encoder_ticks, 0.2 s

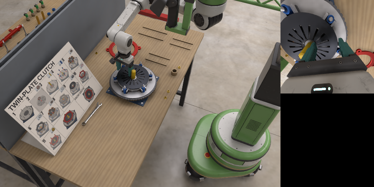R joints 27 85 -109 106 -101 71 1, 697 186 90, 1 4 -100, 99 -16 1, 72. Torso joints 500. Base. Camera 165 1132 1250, 26 -56 -79, -91 -42 0
2354,3017,807,3255,900,2856,2060,72,500,0,0,2048

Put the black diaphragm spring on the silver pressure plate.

2355,3044,829,3277,925,2876,2076,73,500,0,0,2048
